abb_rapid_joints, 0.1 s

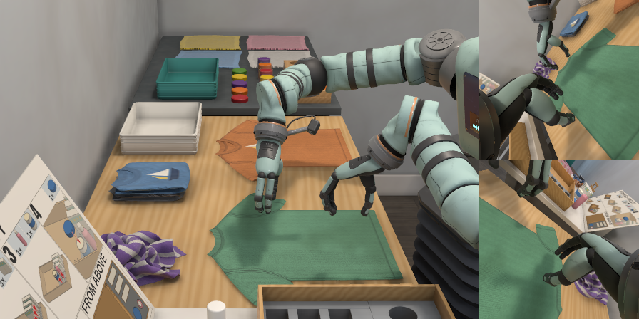R joints 74 48 -54 100 96 -73 24, 539 -52 101, 0 -1 -100, 50 86 -1, 42, tips 13 12 105, 18 66 106, 3 67 105. L joints 71 49 -51 135 85 -111 101, 425 60 129, 0 0 -100, -90 43 0, 42, tips 13 -12 105, 18 -66 106, 4 -67 105. Torso joints 190. Base. Camera 855 1001 662, -22 -89 -40, -97 24 0
T_ROB_R: MoveAbsJ [74.2,48.2,-54.3,100.1,95.7,-72.9,24.1], vmax, fine, tool0;
T_ROB_R: g_MoveTo 41.5;
T_ROB_R: Set_thumb [12.7,12.2,104.6];
T_ROB_R: Set_index [17.7,66.1,105.6];
T_ROB_R: Set_middle [3.5,66.6,105.3];
T_ROB_L: MoveAbsJ [70.8,49.1,-51.3,134.8,85.2,-110.8,100.7], vmax, fine, tool0;
T_ROB_L: g_MoveTo 41.5;
T_ROB_L: Set_thumb [12.9,-12.2,104.7];
T_ROB_L: Set_index [17.7,-66.1,105.6];
T_ROB_L: Set_middle [3.5,-66.6,105.3];
Set_torso [190.1];
Set_base [0.0,0.0,0.0];

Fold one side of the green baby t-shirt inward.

T_ROB_R: MoveAbsJ [75.4,42.9,-55.1,94.9,95.8,-72.2,20.3], vmax, fine, tool0;
T_ROB_R: g_MoveTo 38.2;
T_ROB_R: Set_thumb [12.7,15.2,104.6];
T_ROB_R: Set_index [17.7,63.1,105.6];
T_ROB_R: Set_middle [3.5,62.6,105.3];
T_ROB_L: MoveAbsJ [63.9,51.1,-47.6,137.0,82.8,-104.3,87.0], vmax, fine, tool0;
T_ROB_L: g_MoveTo 37.8;
T_ROB_L: Set_thumb [12.9,-15.2,104.6];
T_ROB_L: Set_index [17.7,-62.1,105.6];
T_ROB_L: Set_middle [3.5,-62.6,105.3];
Set_torso [191.7];
